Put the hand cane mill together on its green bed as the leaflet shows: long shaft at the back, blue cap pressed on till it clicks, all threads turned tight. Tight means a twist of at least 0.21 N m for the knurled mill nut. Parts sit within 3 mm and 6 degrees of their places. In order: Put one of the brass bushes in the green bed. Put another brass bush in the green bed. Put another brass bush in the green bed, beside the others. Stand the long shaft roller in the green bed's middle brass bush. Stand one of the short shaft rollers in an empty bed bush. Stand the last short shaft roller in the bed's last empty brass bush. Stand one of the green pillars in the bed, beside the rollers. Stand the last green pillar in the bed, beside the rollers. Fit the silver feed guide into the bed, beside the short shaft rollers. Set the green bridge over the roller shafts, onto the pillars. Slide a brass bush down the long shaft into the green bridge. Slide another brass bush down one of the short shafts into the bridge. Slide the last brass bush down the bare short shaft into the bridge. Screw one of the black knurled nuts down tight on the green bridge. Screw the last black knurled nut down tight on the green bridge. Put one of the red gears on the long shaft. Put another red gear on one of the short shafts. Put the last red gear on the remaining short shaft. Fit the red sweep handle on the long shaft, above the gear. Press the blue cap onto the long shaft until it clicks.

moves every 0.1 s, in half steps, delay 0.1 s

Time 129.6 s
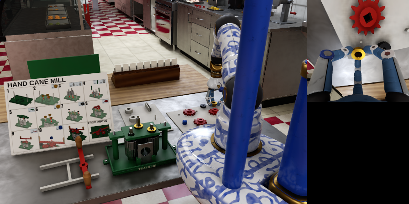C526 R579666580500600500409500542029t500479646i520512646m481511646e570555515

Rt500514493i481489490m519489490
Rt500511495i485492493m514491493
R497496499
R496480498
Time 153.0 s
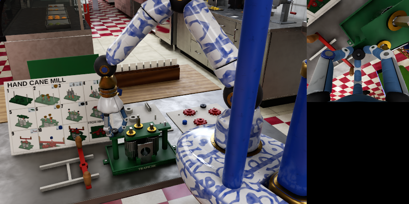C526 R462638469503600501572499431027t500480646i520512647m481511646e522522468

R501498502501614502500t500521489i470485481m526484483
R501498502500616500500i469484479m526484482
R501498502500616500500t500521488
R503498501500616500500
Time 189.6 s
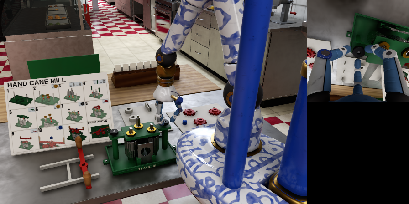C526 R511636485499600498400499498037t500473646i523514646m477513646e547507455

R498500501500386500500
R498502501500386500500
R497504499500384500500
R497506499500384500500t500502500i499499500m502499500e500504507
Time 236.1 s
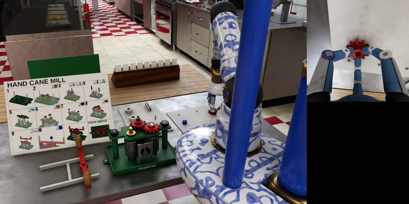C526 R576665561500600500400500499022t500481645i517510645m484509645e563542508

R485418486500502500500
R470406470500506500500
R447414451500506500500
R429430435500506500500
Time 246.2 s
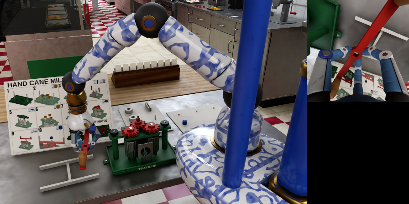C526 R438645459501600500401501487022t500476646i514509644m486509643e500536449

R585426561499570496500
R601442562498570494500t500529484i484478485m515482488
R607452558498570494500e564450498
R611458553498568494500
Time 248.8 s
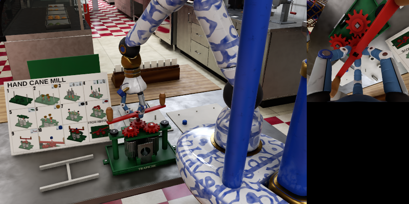C526 R484627483507600495443508582023t500475646i515509644m486508644e530512450

R500508500
R500508500
R502508499
R502508499
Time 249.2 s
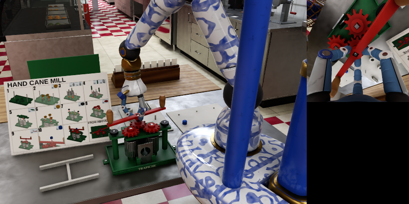C526 R484629483507600495443508581023t500475646i515509644m486508644e529512450

R500508500
R500508500
R500508500
R500504500
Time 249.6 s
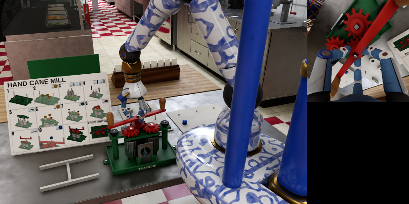C526 R484632483507600495443508582023t500475646i515509644m486508644e527513451

R500500500
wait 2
R500500500t500517493i492491495m507493496
Rt500501500i499500500m501500500
Rt500499500i501500500m499500500
Rt500499500i502500500m498500500
Rt500499500i502500500m498500500
Rt500498500i503500500m497500500
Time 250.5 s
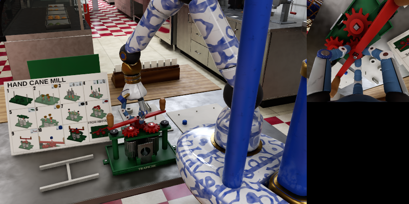C526 R484633483507600495443508582026t500473647i515510645m485509644e527513451

Rt500498499i503500500m497501500
Ri503500500
Rt500500499
Rt500502500i502500500
R500488500
R500468500m500499500
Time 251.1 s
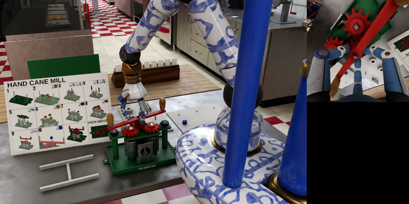C526 R484633483507600495443508582032t500471646i519511645m481511644e527513451

R501458502t500503501i502501502m497502502
R501462509t500499501i503502502
R504474531500496500500t500511496i487493495m513493495
R510490561500492500500t500502500i500500501m499501501
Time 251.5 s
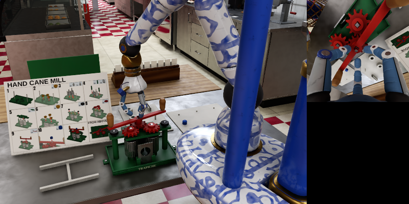C526 R484625483506600495443508581034t500473647i522512646m479512646e531511450

R520504586501490502500t500508498i492495497m508496497
R531512605501488502500t500497502i506504503m493504503
R544516608502486503500
R558520603504486502500
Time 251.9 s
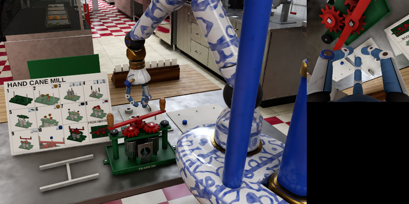C526 R488625501506600495437507577021t500480645i516509644m485509644e530513458

R571520594504488502500
R584520583502488503500
R593524569502486503500e525506536
R603528555504486502500e528504534
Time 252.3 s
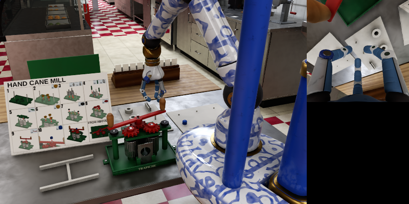C526 R503630523504600497429505570032t500476647i521512647m479512647e532516469

R603540541504486502500e530506537
R600558529502486503500
R585576517502488503500
R564590509502488503500
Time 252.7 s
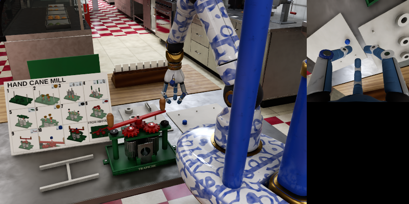C526 R523638532502600499422502563032t500476647i521512647m479512647e539519478

R539588505503490501500
R520572501
R506544498
R502518499
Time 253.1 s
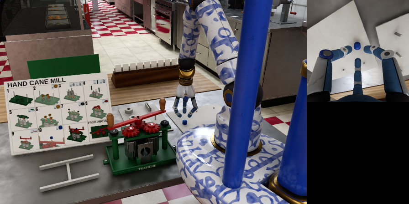C526 R535656534500600499418500557032t500476647i521512647m479512647e541527491

hold
hold
hold
hold
R499512503
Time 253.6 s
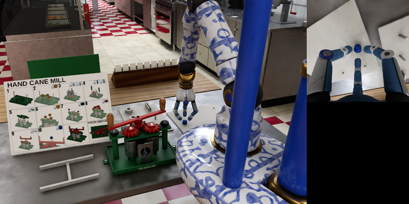C526 R535660534500600500418500557032t500476647i521512647m479512647e541528492

R501526504t500503500i497498500m503499500
R501530502t500508500i492495500m508496500
R500526500t500505500i496498500m504498500
R502516499t500507497i491494495m509494495
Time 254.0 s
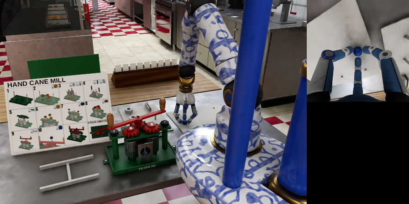C526 R536666535500600500418500557023t500481647i517510647m483510647e540531495

Rt500502500i498498500m502498500
Rt500503499i496498498m504498498
R500500500t500512494i485492492m515492492
Rt500521488i474486482m525486482
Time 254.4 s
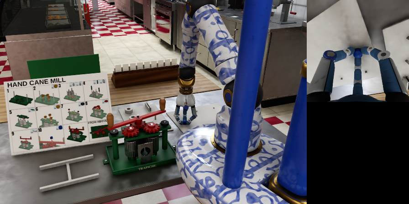C526 R536667535500600500418500557019t500482646i515509647m485509646e540532496

Rt500522487i472484480m528484480
R500496500
R500474500
R499448498
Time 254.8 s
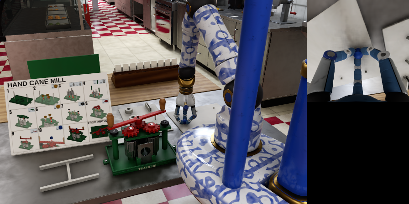C526 R536667535500600500418500557014t500485645i514508645m487507645e540532496

R492420491m526486482
R482400484
R464396472
R444404461
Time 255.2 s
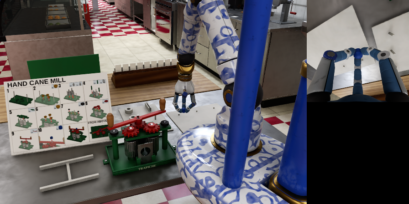C526 R533647532500600501418500557014t500485645i514508645m487507645e542522485

R422422454
R406440451500500500500
R394454451
R392464448
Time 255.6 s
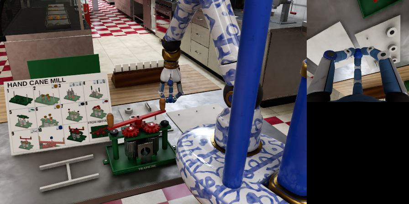C526 R515631522500600502418499557014t500485645i514508645m487507645e541513469

R395468441500500500500i473484480m527487482
R402466434
R416466419
R433468405500500500500
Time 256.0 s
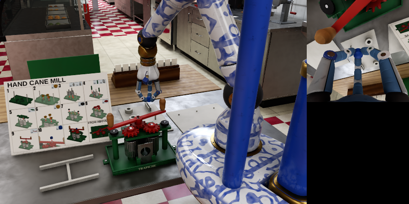C526 R493624508501600502418500557014t500485645i514508645m487508645e536511460

R458472396
R478480397
R493496422
R501508451
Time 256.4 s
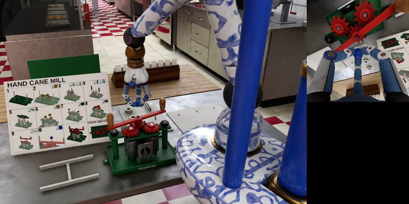C526 R484619485501600503418499557014t500485645i514508645m487508645e539508450

R501508477
hold
hold
hold
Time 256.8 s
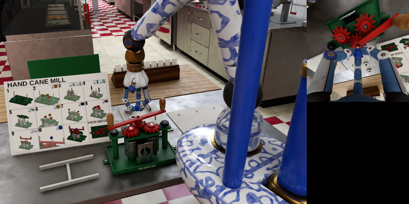C526 R485620481501600502418499557014t500485645i514508645m487508645e540507448

R501502502
R501506502501500502500
R501510502
R503510501t500520489i471485480
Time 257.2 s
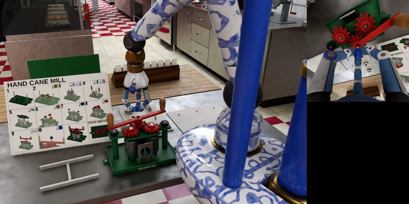C526 R485621481500600502418499557014t500485645i514508645m487508645e540507448

R500510500
R500510500
R500510500
R500510500e489502495
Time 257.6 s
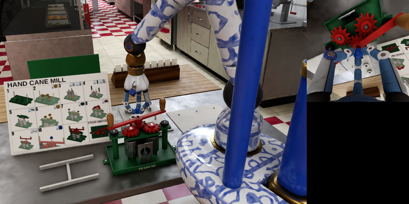C526 R485623481500600503418499557014t500485645i514508645m487508645e539508448

R500510500
R500510500
R501510502
R502510499
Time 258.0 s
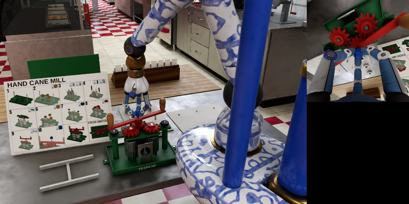C526 R485626481500600502418499557014t500485645i514508645m487508645e537508448

R502510499
R500510500
R500510500
R500510500
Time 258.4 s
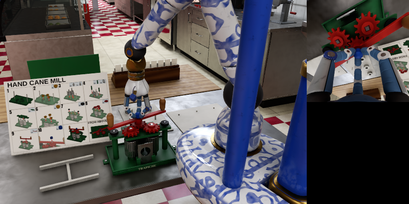C526 R485628481500600503418499557014t500486645i514508646m487508645e535509449

R500510500
R500510500i471484478m527487481
Ri472484479
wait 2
R499504498
R499500498
R500498500
